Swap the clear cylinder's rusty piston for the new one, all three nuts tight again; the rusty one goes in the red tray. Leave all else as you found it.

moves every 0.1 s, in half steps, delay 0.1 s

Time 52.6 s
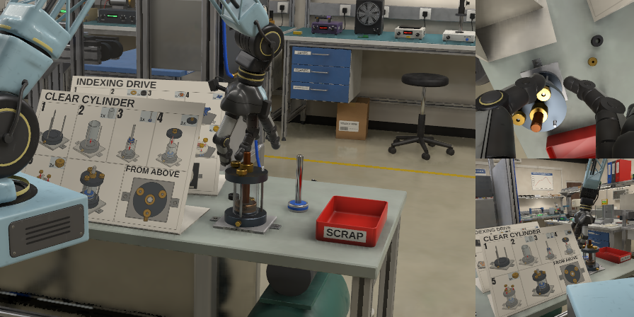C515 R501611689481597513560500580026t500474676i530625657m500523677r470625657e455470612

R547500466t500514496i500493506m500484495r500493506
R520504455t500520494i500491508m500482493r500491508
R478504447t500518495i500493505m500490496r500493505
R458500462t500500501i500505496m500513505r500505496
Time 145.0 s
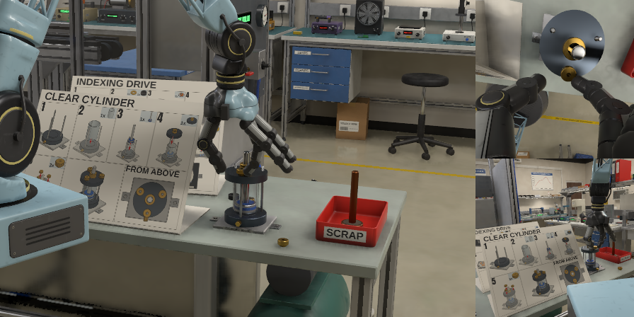C515 R500611663503599511598499481034t500475676i530625657m500532680r470625657e433460609

R567502499m500490497
R533500526m500501500
R514496547m500505501
R514500554t500505499
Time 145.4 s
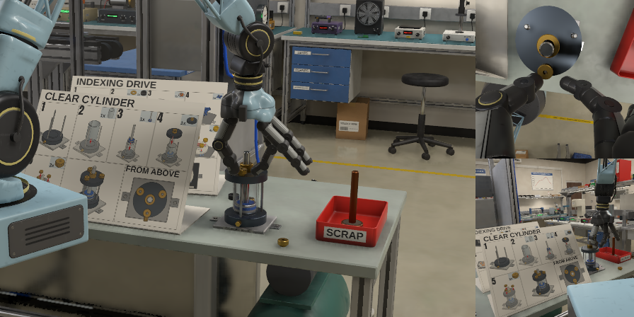C515 R508610664501599510598501482026t500469677i530625657m500519677r470625657e438462610

R484504540t500509498
R444502522t500511497
R440498499t500507498
R467498477t500501499
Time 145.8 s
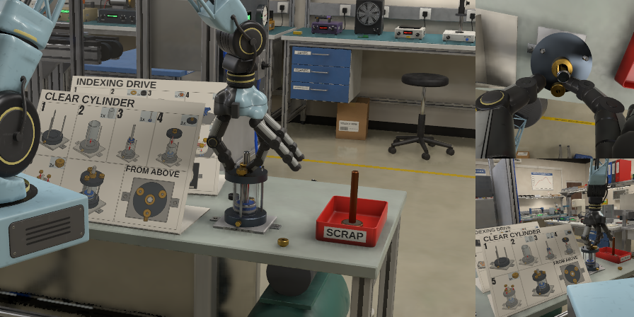C515 R503611671502599510598500481027t500476676i530625657m500526679r470625657e436463613

R476502459t500499500
R477502452t500498501m500488498
R518500458m500483496
R565500472m500480495
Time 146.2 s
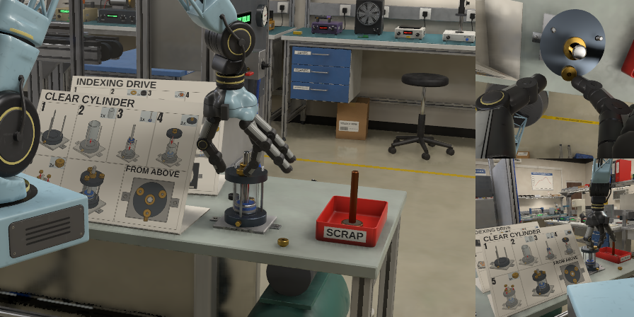C515 R500611663503599511598499481033t500476675i530625657m500532680r470625657e433460608

R567502499m500489497
R533502526m500500501
R514498547m500505502
R518502552
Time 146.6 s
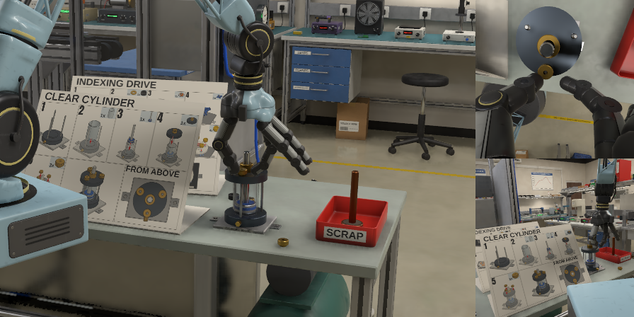C515 R508610664501599510598501481026t500470677i530625657m500519677r470625657e438462610

R500504536t500508498
R475502513t500510498
R469500504t500509498
R484500500t500503499
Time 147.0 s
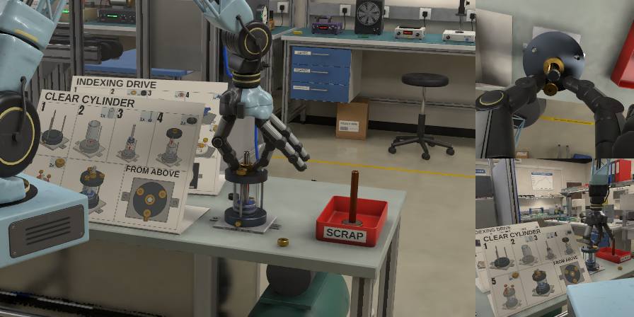C515 R508611670502599510598500481026t500474676i530625657m500522678r470625657e438464613

Rt500499500
hold
hold
R500484500t500496501m500503500
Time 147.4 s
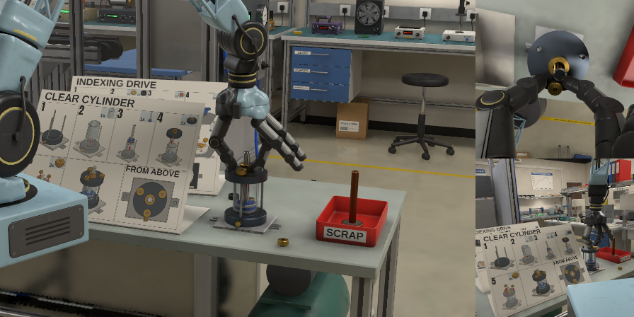C515 R506611670502599510598500481024t500476676i530625657m500523678r470625657e437463613

R500468497t500496500
R495458486500502500500t500497500m500503500
R492468471499504502500
R492490448496508502500
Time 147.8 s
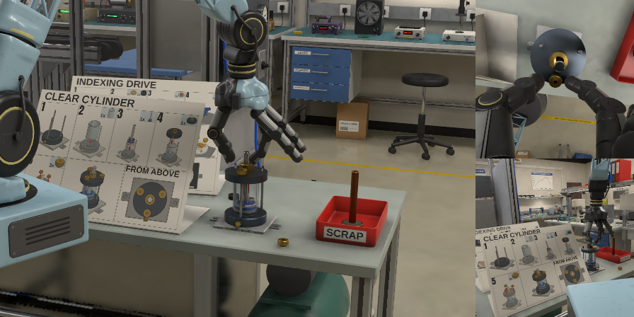C515 R506606669502599510598500480029t500472676i530625657m500525678r470625657e434461610

R496516431496510502500
R506542424494514501500
R519560424493516502500
R536574434493516502500
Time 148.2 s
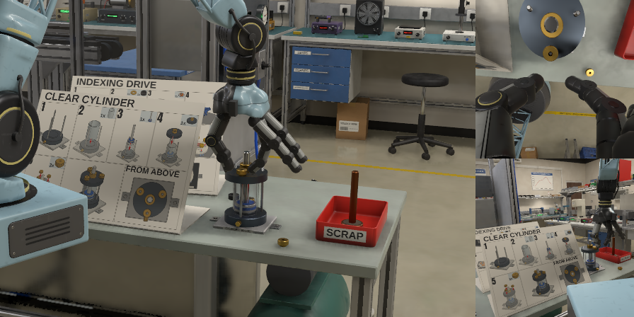C515 R506609655502600507596500472031t500472676i530625657m500526678r470625657e434459606

R549578444493516502500e554540545
R559578457493518502500
R563576471493516502500
R569570480494514501500
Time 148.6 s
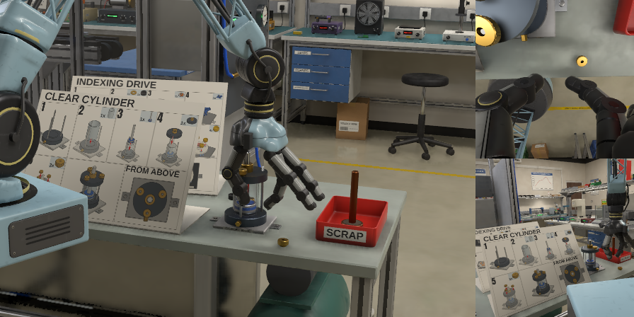C515 R516625644500600502592501461031t500472676i530625657m500526678r470625657e444466613

R563560488497510500500
R546544496498506499500
R530528498498504499500
R514514501
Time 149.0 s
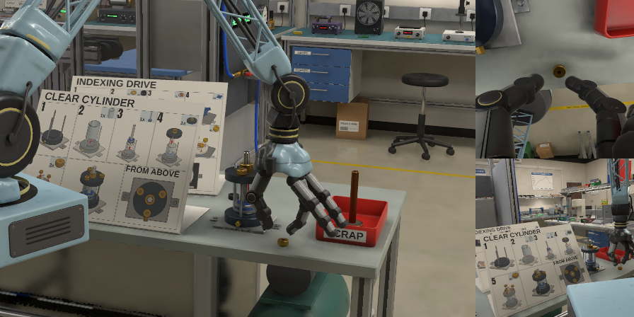C515 R527636642499600500589501455031t500472676i530625657m500526678r470625657e457477621

R504504501
R500500500501500498500
hold
hold
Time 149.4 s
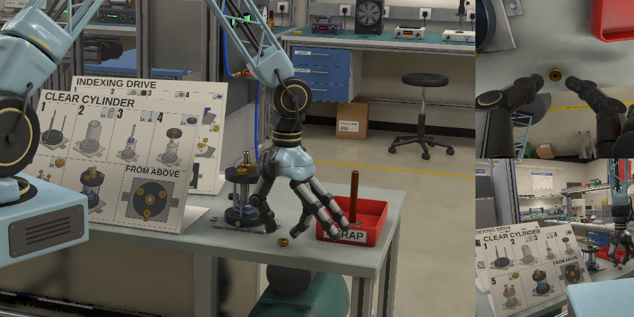C515 R528637642500600500589500455031t500472676i530625657m500526678r470625657e458478622

R500512500
R502524501
R502530501
R502524501
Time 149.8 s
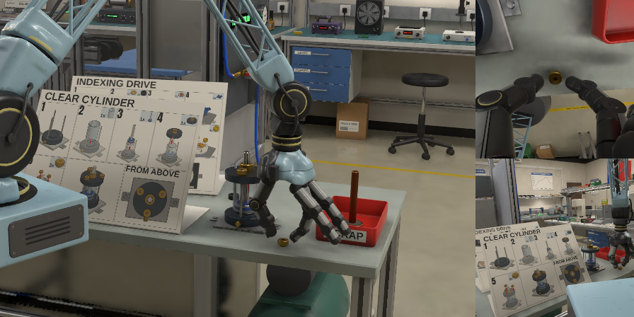C515 R528640642500600500589500455031t500472676i530625657m500526678r470625657e459480622

R500512500
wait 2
Rt500502500m500498500
Rt500505500m500494500
hold
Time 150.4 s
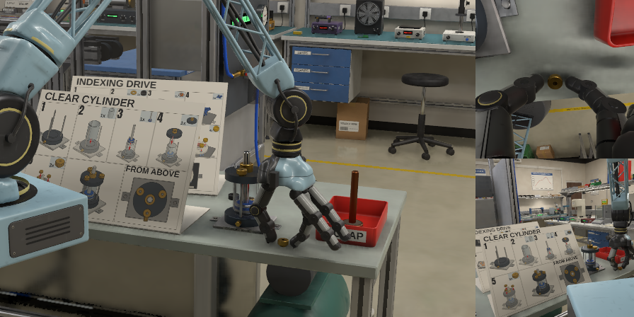C515 R528642643500600500589500455030t500472676i530625657m500526678r470625657e461481623

Rt500505500m500494500
Rt500505500m500495500
Rt500505500m500499500
Rt500504499i500498502m500492497r500498502
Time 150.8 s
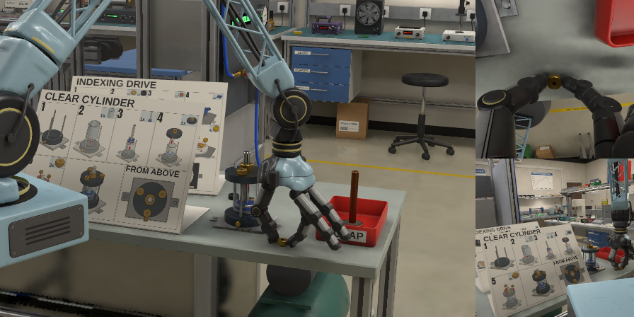C515 R528642643500600500589500455019t500477676i530625657m500520679r470625657e461481623

Rt500508497i500495505m500484494r500493506
R500498500t500512495i500493506m500477490
R497482500500498500500i500492506m500479491r500493506
R496462502500492500500t500514494i500492506m500479491r500492506
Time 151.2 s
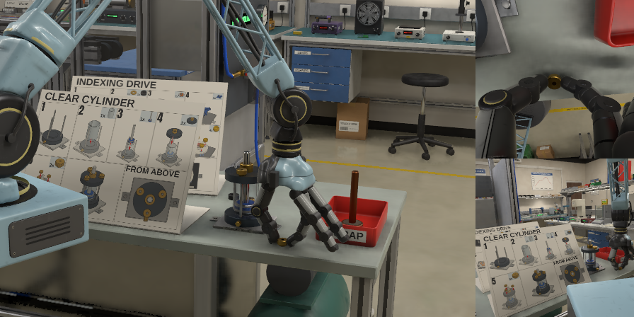C515 R528642643500600500589500455017t500478676i530619662m500518678r470619662e461481623

R485434503500482500500t500514495i500492506r500492506
R471414511500472500500i500492505r500492506
R451406517500462500500t500513495i500492505r500492505
R435410528500456500500i500492505r500492505
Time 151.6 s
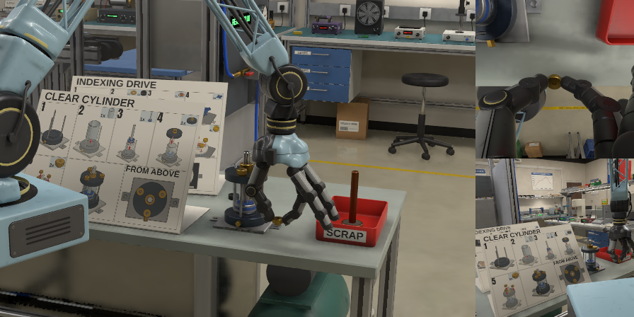C515 R524628644501600501595500468016t500479676i530609668m500518678r470611668e454474618

R423420536499450502500i500492505
R420428544499446502500i500492505r500494503
R419434551499444502500i500493504r500495503
R423434559499442502500
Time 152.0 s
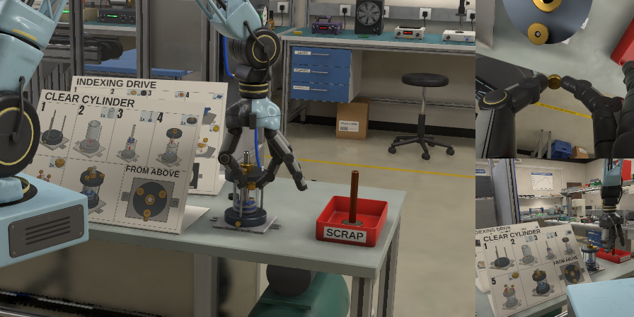C515 R511614650501600501600499498016t500479676i530602673m500518678r470604672e441463609

R434434568499442502500r500496502
R447434578499444502500
R471440586499448502500
R493450586500452500500
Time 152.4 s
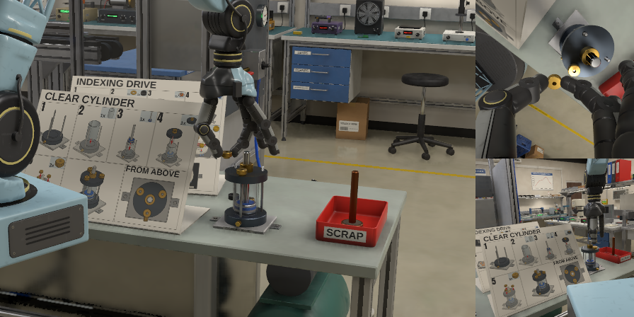C515 R496599665500600500591500542016t500479676i530598676m500518678r470598675e432457604

R515478578500460500500r500498500
R529506563502468501500
R532544543500474503500
R526564525502476501500r500499501
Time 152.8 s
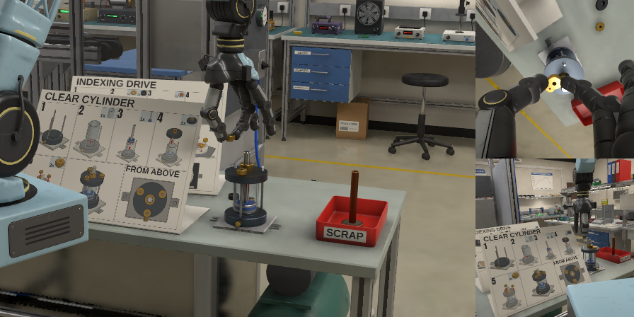C515 R499596680500600500576500565016t500479676i530598676m500518678r470595676e434460609

R514564511500482500500
R505546504501490498500
R501524498
hold
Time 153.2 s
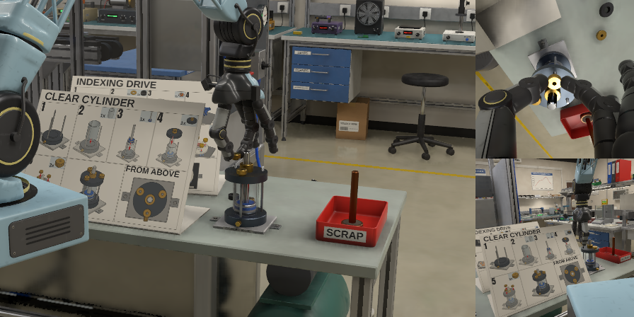C515 R502607682500600500569500573016t500479676i530598676m500518678r470595676e441466616

hold
R500500500
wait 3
R500500500
hold
hold
R502502501
R502504501
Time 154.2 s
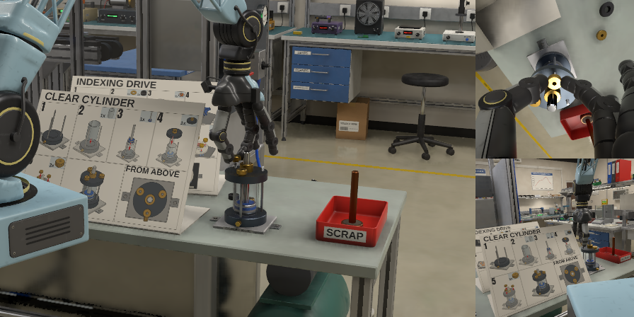C515 R502608682500600500569500572016t500479676i530598676m500518678r470595677e441466616

R502506501
R500508500
R500508500
R500508500
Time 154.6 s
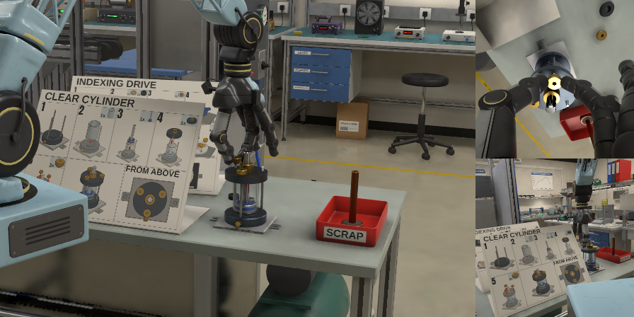C515 R502609683500600500569500572016t500479676i530598676m500518678r470595677e442467617

R500506500
R500506500
R500506500
R500500500
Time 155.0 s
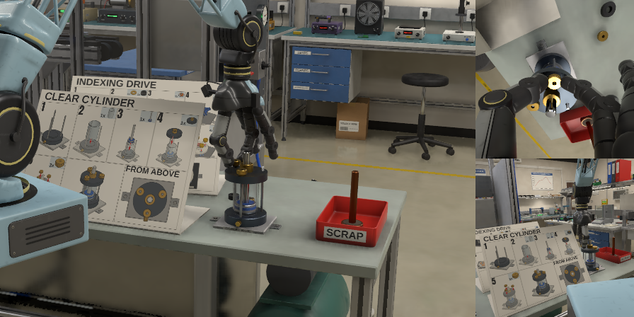C515 R502611683500600500569500572016t500479676i530598676m500518678r470595677e442467617

hold
R501500498
R501500498
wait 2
R501500498500516500500
R501500498500532500500
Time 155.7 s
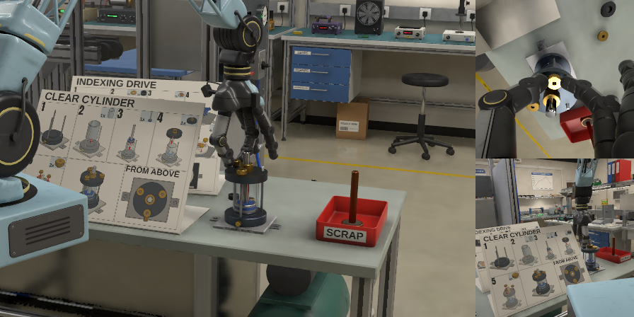C515 R502611683500600500569500572016t500479676i530598676m500518678r470595677e442467617

R501500498500540500500
R501500498500542500500
R501500498500542500500
R501502498500540500500
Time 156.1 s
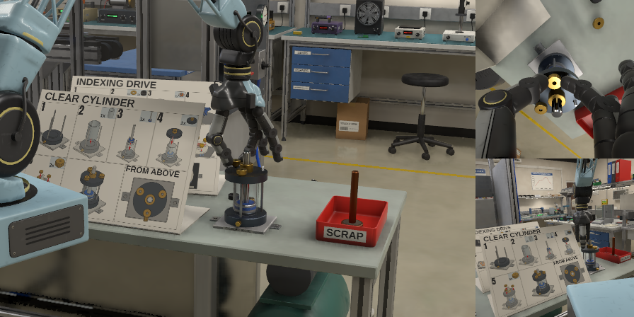C515 R502611683500600500585500553016t500479676i530598676m500518678r470595677e440468619

R501502498500526500500
hold
hold
R501500498t500510496m500484494
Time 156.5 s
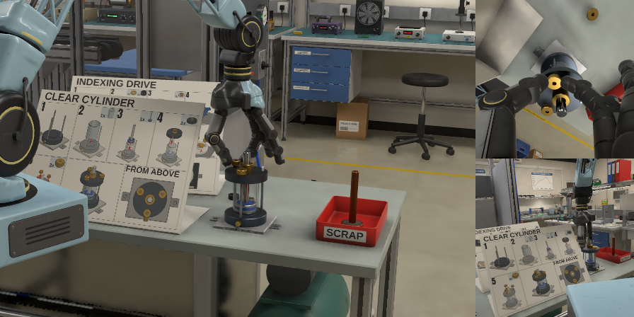C515 R502611683500600500593500536016t500479676i530598676m500518678r470595677e439468620

Rt500504499m500495499
R501498498t500499500m500501500
hold
R501500498t500499500
R501500498500498500500t500499500m500500499
R501500498504488501500t500498500m500502500
R501500498509476505500
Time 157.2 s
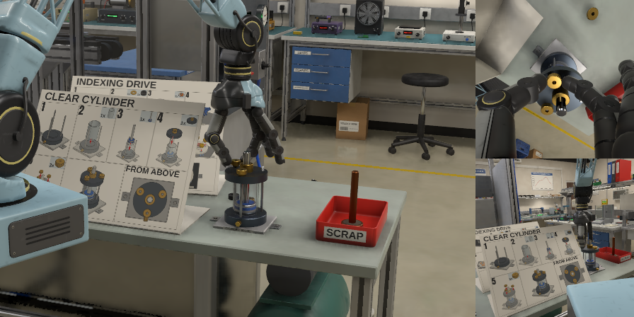C515 R502610682500600500593500537021t500476676i530598676m500520678r470595677e439468620

R500500497512470507500t500498499m500502500
R501500498512468507500t500499500i500506497r500507496
R501500498512468507500i500515491m500501500r500517491
R501500498511468509500i500516490r500517490
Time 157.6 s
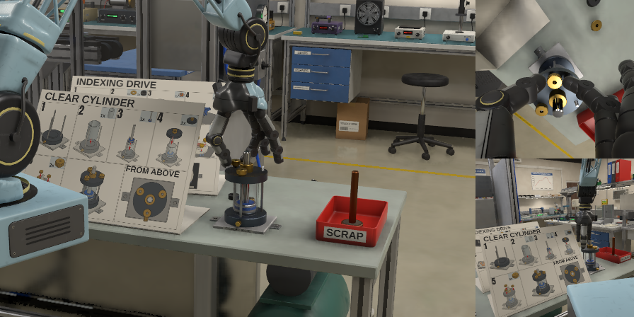C515 R502611682496600507584500554024t500475676i530598675m500522678r470596676e443467615

R502500497511468509500i500515490r500516490
R501500498510468510500i500514490r500513491
R503502500508468509500i500511491r500512490
R504502501508472509500r500508493
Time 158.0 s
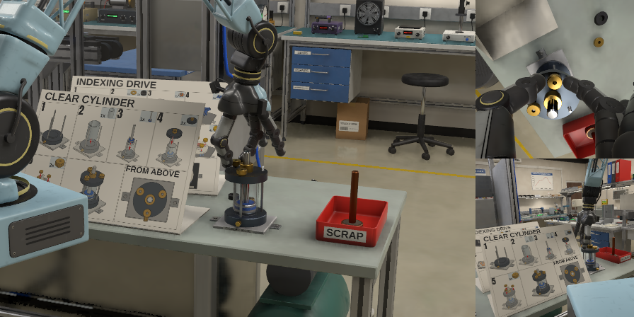C515 R502611682488599512570500571025t500474676i530617663m500522678r470616664e450467611

R515500514505482507500i500504496r500505496
R520498526r500503497
R508500542t500501500i500503497r500505496
R486502540t500507498i500503497r500502498
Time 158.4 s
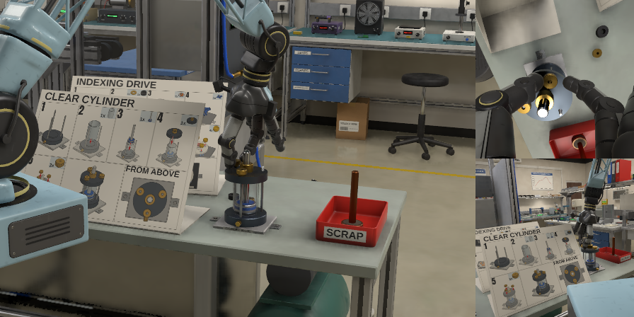C515 R504611684482597513559500581030t500469677i530621661m500522678r470623659e456470610

R459502504t500513497
R448500457t500516496i500503497
R473496441
R510498457t500502500i500503497
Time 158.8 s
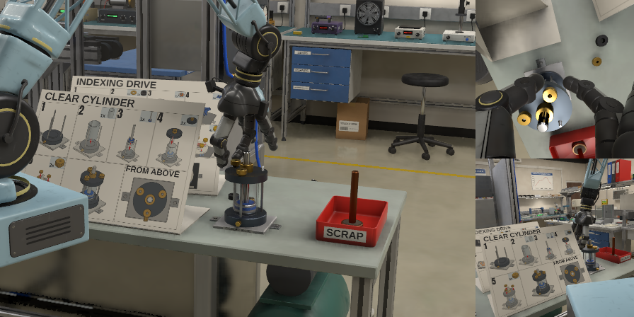C515 R498611685482598513560500580025t500474676i530619662m500522678r470624657e453468610

R536504470t500498501i500506495
R544502466
R549500495m500489497
R546502541m500485496
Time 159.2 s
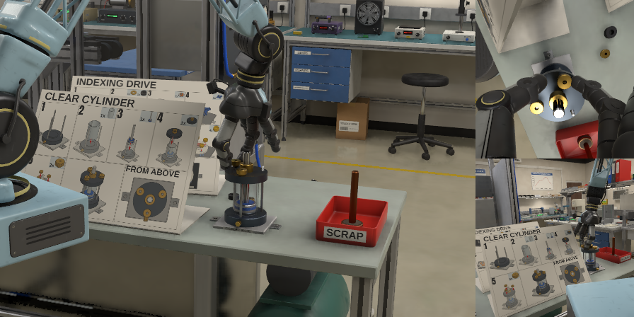C515 R502611678482597514559499581034t500476676i530621660m500534681r470624657e454467606

R522502556m500493498
R494500541500500500500m500499500
R476498540m500502501
R466502544t500509498
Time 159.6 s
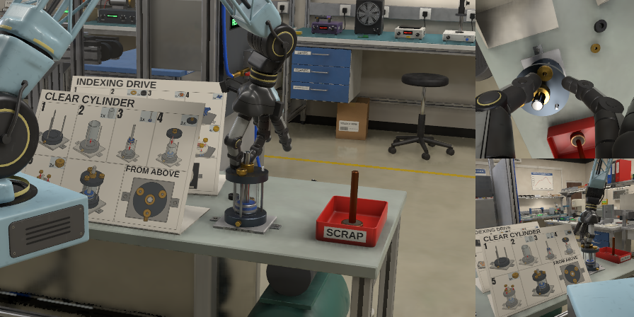C515 R507611683482597513559501580030t500467678i530624657m500521677r470624657e457471610

R450502509t500515497
R446500458t500518496m500501500
R474496439t500510497
R512498456t500501500
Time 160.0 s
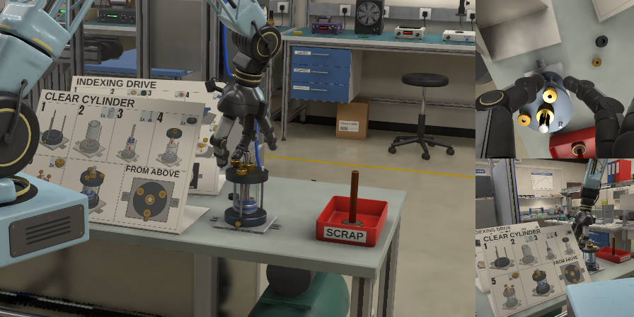C515 R498611685482597513559500581024t500475676i530624657m500522678r470625657e453468609

R536502470t500497501
R544502466t500496501m500495499
R548500497m500489498e519516515
R548502540m500485496
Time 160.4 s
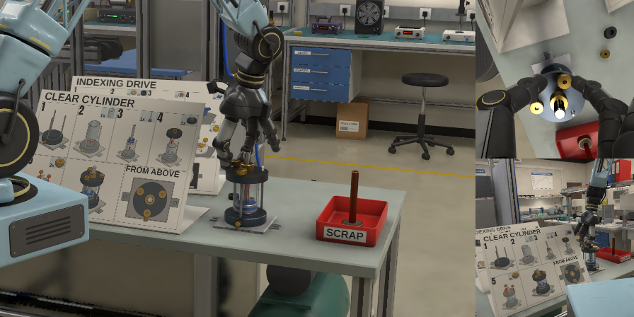C515 R501611679482597514559499581034t500477675i530624657m500534680r470625657e454467606

R522502556m500492498
R494500541m500499500
R476498540t500506499m500502501
R466502544t500510498
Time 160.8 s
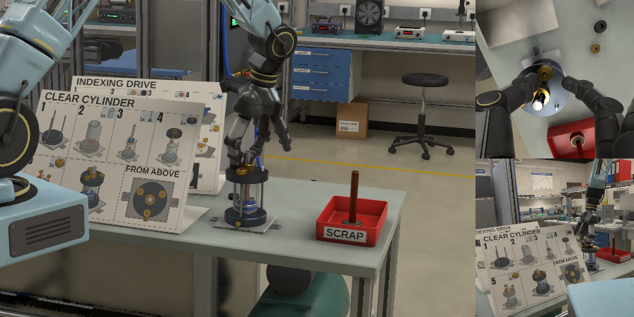C515 R507611684481597513559501581030t500467677i530624657m500520677r470625657e457471611

R450502509t500515497
R446500458t500517496m500501500
R474496439t500509498
R512498456t500501500
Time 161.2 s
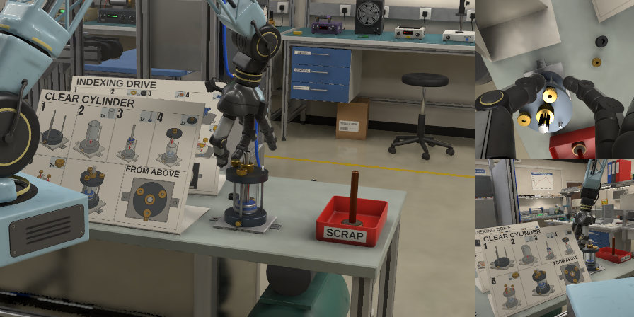C515 R498611685482597513559500580023t500476676i530624657m500522678r470625657e452468610

R537502468t500497501
R544502466
R551500497m500489497
R548500540m500485496
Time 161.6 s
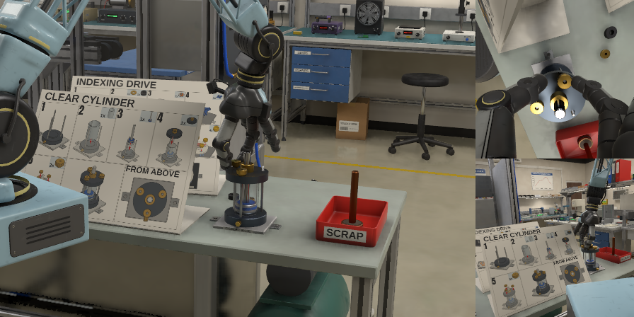C515 R502611678482597514559499581034t500477676i530624657m500534680r470625657e454467606

R522502556t500499500m500493498
R492502542m500499500
R476498540m500502501
R466500544t500510498
